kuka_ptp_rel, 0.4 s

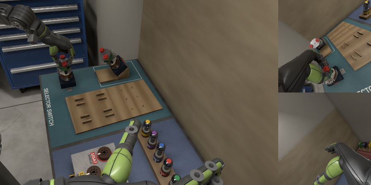R joints 43 68 1 141 -137 80 -50, 447 -292 437, 82 55 -14, 57 -82 6, 96, tips 15 -12 123, 21 106 124, 4 106 125, -13 107 122, -28 104 102. L joints 111 98 -108 136 65 -67 44, 361 358 127, -1 1 -100, -100 -2 1, 14, tips 16 -33 124, 24 -62 125, 6 -62 125, -10 -41 58, -22 -40 52. Torso joints 422. Base. Camera 328 -418 684, 32 65 -69, 92 -37 9

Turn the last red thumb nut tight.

R: PTP_REL {A1 -0.11, A2 0.02, A3 0.07, A4 0.03, A5 -0.02, A6 -0.04, A7 0.02}
L: PTP_REL {A1 0.77, A2 -1.06, A3 -0.71, A4 -13.88, A5 32.80, A6 4.96, A7 -58.10}
L: GRIP(0.1)
L: SET_ring({ring_x 0.0, ring_y -0.6, ring_z -1.2})
L: SET_little({little_x -0.4, little_y -1.1, little_z -0.9})
